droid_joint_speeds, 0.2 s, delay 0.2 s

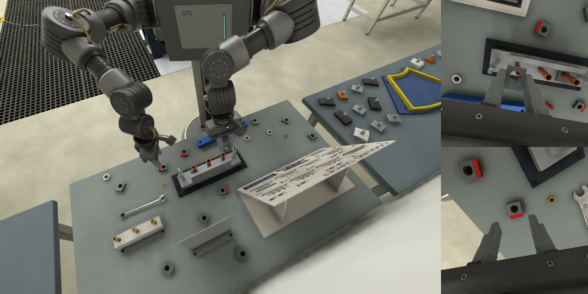R joints 109 17 -127 85 -60 21 -117, 591 -193 85, 0 2 -100, 100 10 0, 42. L joints 113 2 -115 84 -71 15 13, 587 64 153, 16 8 -98, 38 -93 -1, 27. Torso joints 695. Base. Camera 961 40 741, -53 1 -85, 3 100 -1

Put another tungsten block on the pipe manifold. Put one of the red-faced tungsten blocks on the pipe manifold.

[-0.01, 0.01, -0.02, -0.01, 0.03, 0.01, -0.02, 0.61, -0.05, -0.05, -0.03, -0.07, 0.02, -0.01, -0.01, 1.00, 0.002, 0.000, 0.000, 0.00]
